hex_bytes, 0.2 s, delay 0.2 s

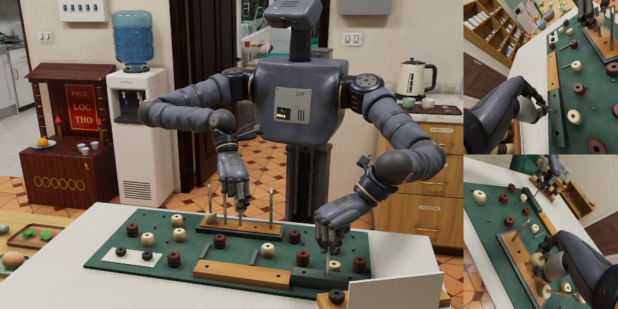R 12 531 1072, 0 100 0, 27 0 -96, 25, tips 14 27 124, 23 68 125, 6 66 126, -10 43 56, -22 42 51. L 198 522 826, -8 100 -1, 99 8 11, 0, tips 15 -36 124, 16 -54 126, 6 -44 65, -10 -41 58, -22 -41 52. Base. Camera 630, -1 35 94, 100 2 0

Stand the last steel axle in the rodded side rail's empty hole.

7FD803898800800800E37800800800800800800800800800800800800800800800800800800800800800FF28008008008008008008008008007FA7F07F4800800800800800800
